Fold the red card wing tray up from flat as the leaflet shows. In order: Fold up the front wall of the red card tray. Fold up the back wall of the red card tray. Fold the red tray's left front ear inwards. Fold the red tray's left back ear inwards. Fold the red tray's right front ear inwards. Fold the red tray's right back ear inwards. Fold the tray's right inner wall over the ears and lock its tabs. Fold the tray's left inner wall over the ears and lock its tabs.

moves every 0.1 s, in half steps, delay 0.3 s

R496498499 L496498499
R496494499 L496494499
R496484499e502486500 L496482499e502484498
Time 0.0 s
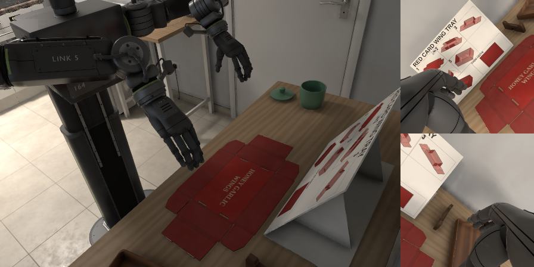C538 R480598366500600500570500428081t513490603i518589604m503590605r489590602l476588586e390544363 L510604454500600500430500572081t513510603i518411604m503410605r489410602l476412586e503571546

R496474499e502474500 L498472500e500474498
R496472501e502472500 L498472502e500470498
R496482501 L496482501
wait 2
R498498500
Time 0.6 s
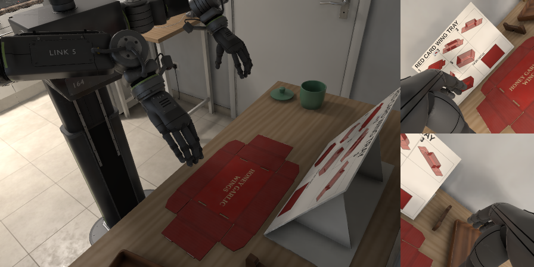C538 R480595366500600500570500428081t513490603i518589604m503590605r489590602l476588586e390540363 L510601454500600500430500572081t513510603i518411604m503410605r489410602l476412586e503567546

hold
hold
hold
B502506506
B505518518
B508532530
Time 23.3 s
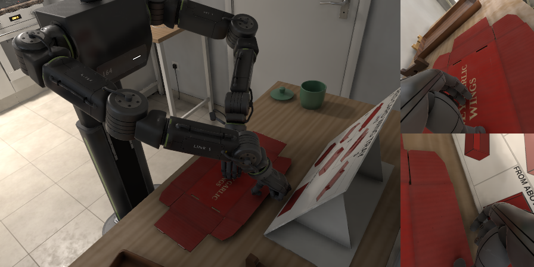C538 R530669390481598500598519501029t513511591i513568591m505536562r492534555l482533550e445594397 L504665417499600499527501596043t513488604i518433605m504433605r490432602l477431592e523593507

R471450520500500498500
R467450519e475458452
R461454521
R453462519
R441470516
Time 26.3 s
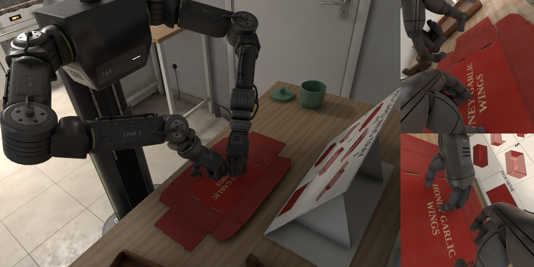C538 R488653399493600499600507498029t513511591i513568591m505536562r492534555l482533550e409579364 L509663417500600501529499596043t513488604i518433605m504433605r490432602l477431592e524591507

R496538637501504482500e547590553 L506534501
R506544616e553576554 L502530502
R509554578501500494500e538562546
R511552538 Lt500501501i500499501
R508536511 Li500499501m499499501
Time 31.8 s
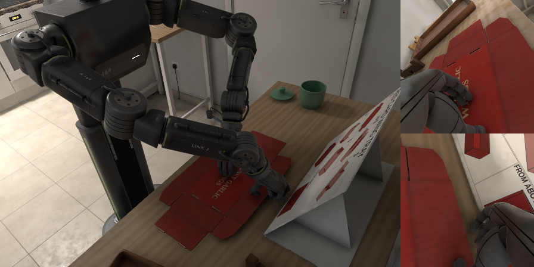C538 R529668390482598500598518500029t513511591i513568591m505536562r492534555l482533550e445594397 L502666421500600501527499596040t513487605i518435605m504435605r490434602l477432592e524593509

R498502498t500501500 Lm499497502
R496504499
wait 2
Li501494501
Lm500496502
Rt500499500
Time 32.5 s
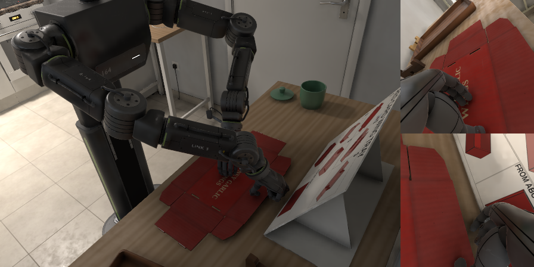C538 R529669391482598499598518500028t513512591i513568591m505536562r492534555l482533550e445594396 L502666421500600500527500596040t512487604i517435605m503435605r490434602l477432592e524593509

L500500498500500500500
Lm499496501
R498500498 Li500494500
hold
Li500502499
Li500505499
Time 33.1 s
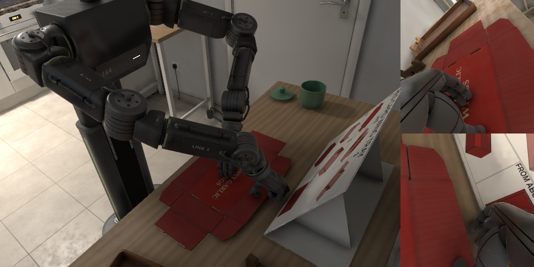C538 R529669390482598500598518500029t513511591i513567591m505536562r492534555l482533550e445594396 L502666420499600499527501596042t513487605i518430606m503434606r490434602l477432592e524593509

L498498502t500501500
Lt500501500
Rt501500499i499500500 Lm501499500
Lm501500500
R495500503 L496500499t500502500i500499501r500498500l500499500
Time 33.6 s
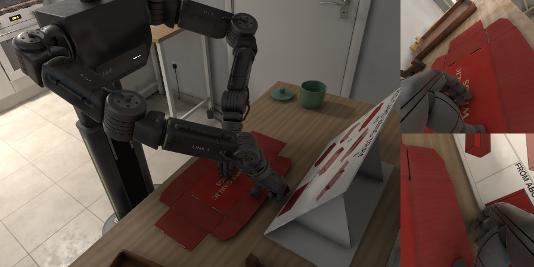C538 R529669390482598500598518500029t513511591i513568591m505536562r492534555l482533550e445594396 L502666420500600499527501596041t513486605i518433605m503432606r490434602l477432592e524593510

R490504511 Li500499500m500501499
R485508518
R479506521t500499500
R475502523i499501501
R473486522
R471468522
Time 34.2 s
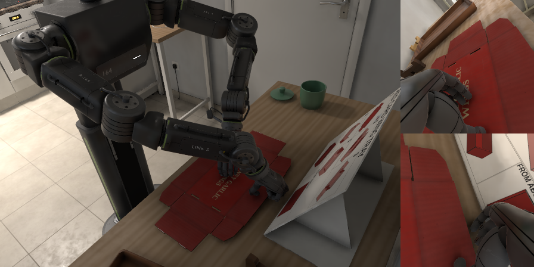C538 R528669391482598500598518500028t513512590i513567591m505536562r492534555l482533550e444594395 L502666420500600500527500596043t513488605i518433605m503432605r490432602l477431592e524593509

R471454520
R471446520502500498500i500499500
R467452521
R459458520i500498499e473464462
R447466519500498500500
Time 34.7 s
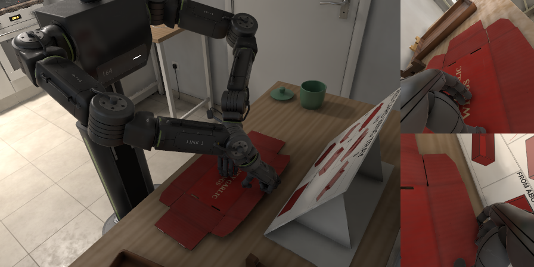C538 R523664396482598499598518500030t513511591i513569592m505536562r492534555l482533550e440590387 L502666420500600500527501596044t513489605i518433605m504433605r490432602l477431592e524593510

R437474515i501495498 Lm499497502
R430486508
R427498504i501492498 Li499499501
R425508499i501492498 Lm499496503
R428516498i501491498
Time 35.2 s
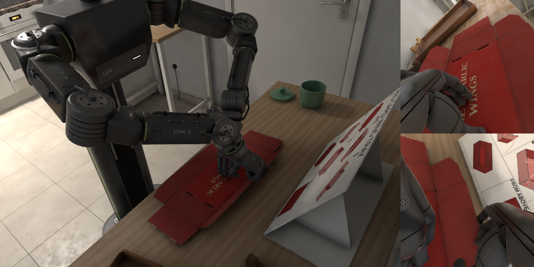C538 R514657399483599499599517500031t513511591i512573592m505536562r492534555l482533550e433582378 L502665420499600499528501596043t513489605i518433605m504434604r490432602l477431592e524593510

R438520497i501492498 Li500501500m498497502
R450522497
R464518499
R478510501 Lm499498500
R493492495i500498500 Lm500498500
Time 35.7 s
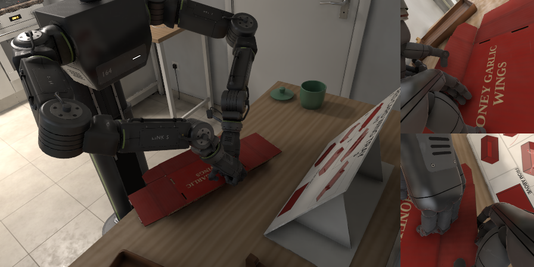C538 R500660399483598500598517500028t513511591i513566591m505536562r492534555l482533550e422582371 L502665420500600499528501596044t513489605i517432606m503432606r490432602l477431592e524593510

R506476487i500499500
R518464476i500501500 Lm500499500
R525460469e508470499
R529462466i500502500 Lm501501499
R527466466i500503501
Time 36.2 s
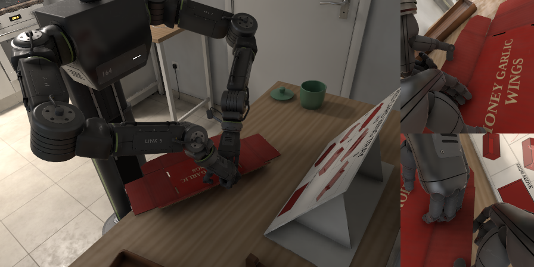C538 R498660397482598500598518500027t513511591i513564591m505536562r492534555l482533550e419582369 L502666420500600499527501596045t513489605i517433606m503431606r490432602l477431592e524593510

R521462469
R503462480 L498496502m500501500
R461472506 L499492508502500498500
R418490537501502496500 L505486511
R397508568500504488500 L524480501500504498500
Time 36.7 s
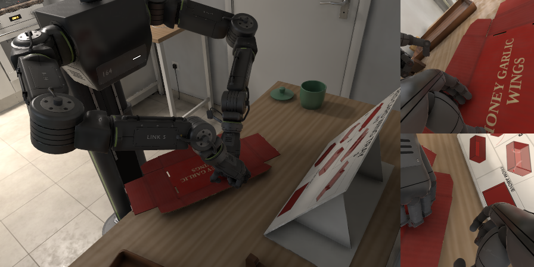C538 R503652390483598500598518501029t513511591i513567591m505536562r492534555l482533550e421578369 L502666420500600500527500596044t513489605i517433606m504432605r490432602l477431592e524593510

R396520590499508478500 L542478488500508500500
R410530606499510467500 L556488478500510500500
R429534617499512462500e447588502 L556502478500510500500
R450538624501510464500e479598521 L541516484500508500500
R471538631500508470500e513600536 L523526493
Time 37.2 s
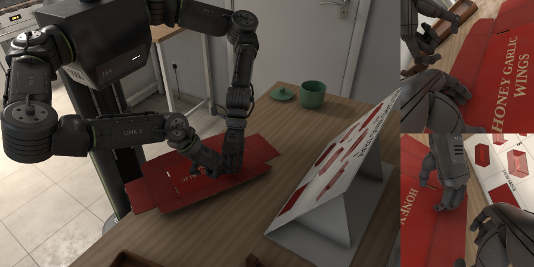C538 R487652400490600499600510498029t513511591i513567591m505536562r492534555l482533550e409578364 L506663420500600501530499595044t513489605i517433606m503432605r490432602l477431592e524591510

R491538634501504478500e543596553 L508532499
R506540628500502486500e556588561 L504534501
R511550592e547570553 L504530503
R512556554e529550540
R509544520 Lt498498500
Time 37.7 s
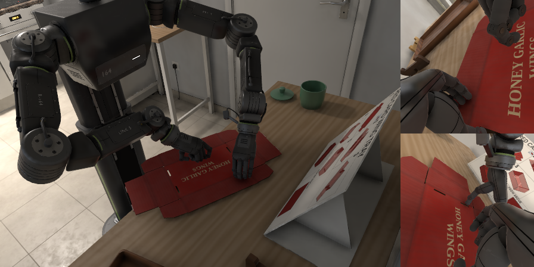C538 R480659423511599498599489492029t513511591i513567591m505536562r492534555l482533550e406597369 L513666417500600500534500594044t513490605i517433606m504432605r490432602l477431592e523593506

hold
Li500499500
Lt497497500
Li499499500m499499501
hold
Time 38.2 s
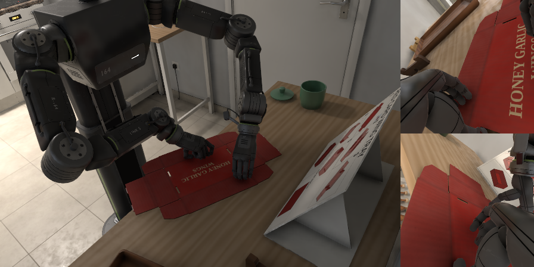C538 R482668435514599498599486491029t513511591i513567591m505536562r492534555l482533550e413607377 L513666417500600500534500594045t514491604i518433605m504433605r490432602l477431592e523593505

Lt496496500m499498501
L501526504
R506500499
Lt496496500
Li499499501
Lt495495500
R502500498
hold
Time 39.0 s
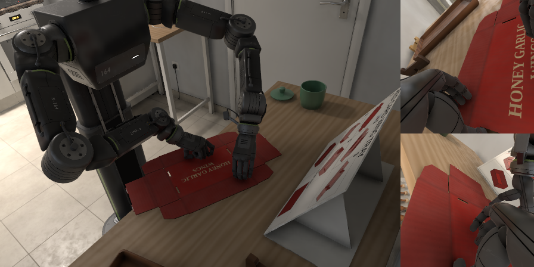C538 R482668435514599498599486492029t513511591i513567591m505536562r492534555l482533550e413607377 L513666417500600500534500594045t514490604i518433605m503433605r490432602l477431592e523593505

Lm500498501
R504488501500502500500 L506500503502498498500t495495499
R505468505500504498500 L512460504502496498500
R510460514499508494500 L535440507504486499500i500499500
R512466526497514490500 L563440513506472499500t501501501e516456514
R513480536498518488500 L582462520510462499500t503503501i501501500m500501500e510466512
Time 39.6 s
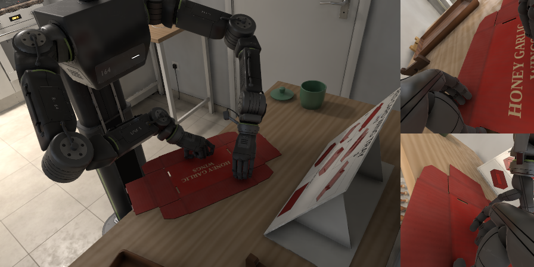C538 R482668436514599498599486492029t513511591i513567591m505536562r492534555l482533550e413607377 L513666417500600500534500594045t513490605i517432606m503432605r490432602l477431592e523593506

R517490539498520486500 L596480522510456499500t504503501i500501500e507474505
R519496535498520488500 L598490518510456497500m500501499
R520496541498518486500e500566559 L597494516510456497500t501501500
R519498535498518488500e447616589 L593494513510458497500
R516498533496520487500e421632612 L595492516510458499500
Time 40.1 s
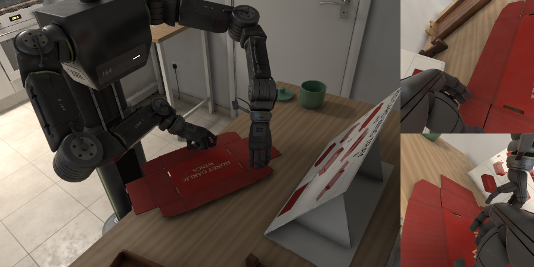C538 R486662440520598496596480482029t513511591i513567591m505536562r492534555l482533550e417611381 L526657420499600505515495599044t511488605i518432606m503431606r490432602l477431592e526586509

R511502524495520489500e423614614 L587492516510460497500
R506502513495514491500e450568582 L561492513506472499500
hold
R500502500
hold
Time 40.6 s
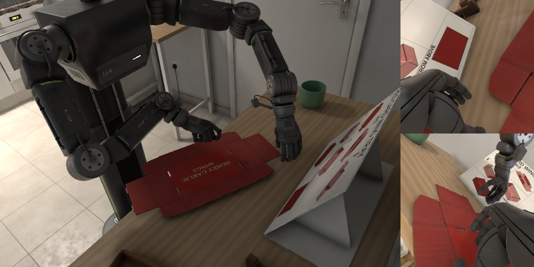C538 R490661447527596491591472470029t513511591i513567591m505536562r492534555l482533550e409630399 L546656423497599512485487598044t512489605i517432606m503432605r490432602l477431592e526584508

L498500500500500498500
hold
hold
L496498499
hold
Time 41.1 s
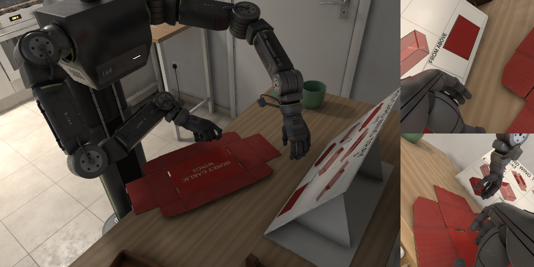C538 R491662448529595489590469468029t513511591i513567591m505536562r492534555l482533550e406634404 L550656424497599513479486597044t512489605i517432606m503432605r490432602l477431592e526583507

hold
R494498501
hold
hold
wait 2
B497499500
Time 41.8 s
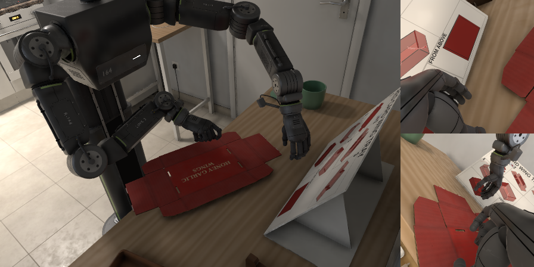C538 R491662448529595489589469468029t513511591i513567591m505536562r492534555l482533550e406634404 L550656424497599513479486597044t512489605i517432606m503432605r490432602l477431592e526583507

B486497500
B472494500
R489496505 B465493500
B469494500
B483497500
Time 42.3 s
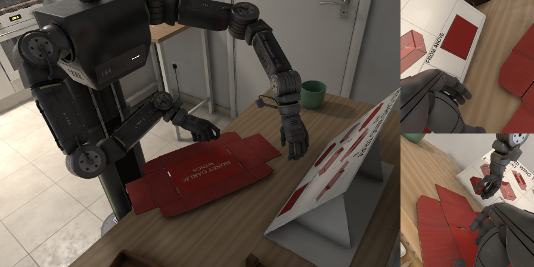C538 R488662449528595489590470468029t513511591i513567591m505536562r492534555l482533550e403634405 L548657425496599514479486597044t512489605i517432606m503432605r490432602l477431592e524583508

hold
hold
hold
hold
hold
